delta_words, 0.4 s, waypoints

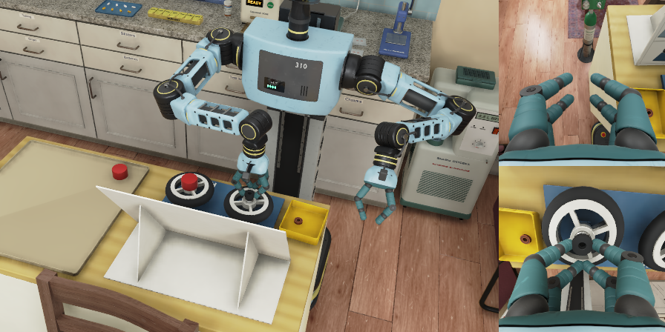R 47 1005 1093, 0 100 0, -97 0 24, 22, tips 19 -18 131, 19 20 131, -19 7 130, -19 -4 131. L 358 971 961, -21 76 -61, -95 0 32, 24, tips 19 20 130, 19 -21 131, -19 -20 131, -19 20 131. Base. Camera 1112, 3 64 76, 100 -4 0

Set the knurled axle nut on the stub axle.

R right 12 down 2 near 14 cw 60 close 14t500513495i500479492m500483491r500518490 L right 0 open 1i500499500m500500500r500501500 B500500500
